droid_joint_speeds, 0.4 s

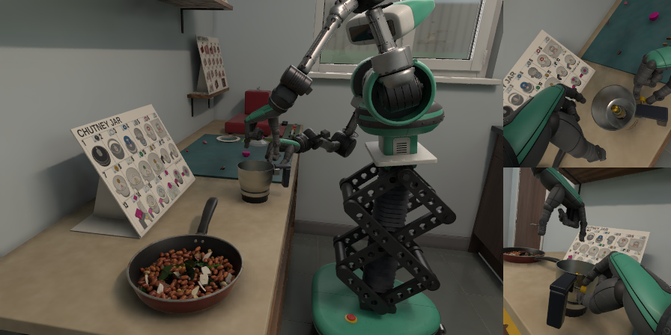R joints 25 9 -61 110 -13 -33 59, 403 228 893, 25 72 -65, 74 29 60, 5, tips 16 33 125, 16 62 126, 7 44 68, -10 41 60, -21 40 55. L joints 168 -3 145 125 -102 -44 -118, 432 337 983, 1 1 -100, -90 43 -1, 60, tips 15 4 124, 15 -98 125, 7 -43 74, -10 -40 66, -21 -40 60. Torso joints 226. Base. Camera 300 1293 1244, 15 -94 -32, -98 -17 3

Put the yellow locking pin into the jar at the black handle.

[0.00, 0.00, 0.00, 0.00, 0.00, 0.00, 0.00, 0.88, -0.003, -0.007, -0.003, -0.001, 0.007, -0.002, 0.000, 0.001, 0.010, 0.000, -0.002, 0.012, -0.001, 0.000, 0.008, 0.00, 0.00, 0.00, 0.00, 0.00, 0.00, 0.00, 0.38, 0.000, 0.000, 0.000, 0.000, 0.000, 0.000, 0.000, 0.000, 0.000, 0.000, 0.000, 0.000, 0.000, 0.000, 0.000, 0.000, 0.000, 0.000, 0.000]
